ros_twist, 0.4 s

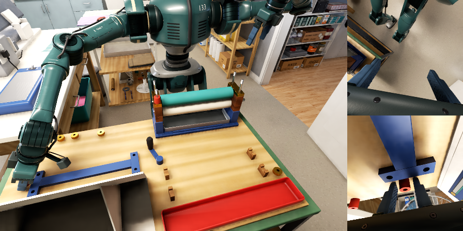R 537 -635 31, 0 -54 -84, 100 0 0, 32. L 248 263 277, -23 -11 -97, -45 89 0, 94. Base. Camera 934 -265 548, -73 18 -66, 25 97 -1

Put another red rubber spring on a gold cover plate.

right_twist: {linear: {x: 0.000, y: 0.001, z: 0.000}, angular: {x: 0.00, y: 0.00, z: 0.00}}
right_gripper: {position: 0.013}
left_twist: {linear: {x: 0.000, y: 0.000, z: 0.000}, angular: {x: 0.00, y: 0.00, z: 0.00}}
left_gripper: {position: 0.094}
cmd_vel: {linear: {x: 0.000, y: 0.000}, angular: {z: 0.000}}
